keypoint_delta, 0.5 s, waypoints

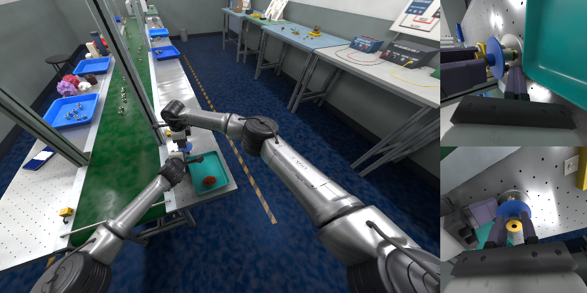R -176 517 458, 0 100 1, -10 -1 100, 29. L -184 566 414, -4 55 83, 3 83 -55, 0. Base. Head -38 50. Camera 590, 0 77 64, 100 0 0

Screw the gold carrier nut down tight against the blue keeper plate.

R501504496479499535523500458 L501507499498505496497498502 B500500500 E500500
